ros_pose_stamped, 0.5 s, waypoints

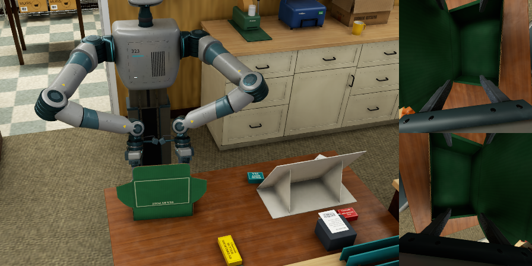R 543 -104 129, 38 -2 -92, 91 -15 38, 87. L 554 96 128, 38 -1 -92, -92 -6 -38, 87. Base. Camera 1879 -125 1339, -80 17 -58, 19 98 2
right_pose: {position: {x: 0.5434, y: -0.1042, z: 0.1290}, orientation: {x: 0.744, y: 0.638, z: 0.141, w: 0.137}}
right_gripper: {position: 0.0873}
left_pose: {position: {x: 0.5538, y: 0.0960, z: 0.1275}, orientation: {x: -0.713, y: 0.673, z: -0.145, w: 0.132}}
left_gripper: {position: 0.0871}
base: {forward: 0.0000, left: 0.0000, turn_left: 0.000}

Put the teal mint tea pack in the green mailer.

right_pose: {position: {x: 0.5440, y: -0.1028, z: 0.1284}, orientation: {x: 0.744, y: 0.640, z: 0.139, w: 0.134}}
right_gripper: {position: 0.0843}
left_pose: {position: {x: 0.5541, y: 0.0962, z: 0.1274}, orientation: {x: -0.713, y: 0.675, z: -0.142, w: 0.126}}
left_gripper: {position: 0.0841}
base: {forward: 0.0001, left: 0.0000, turn_left: 0.000}
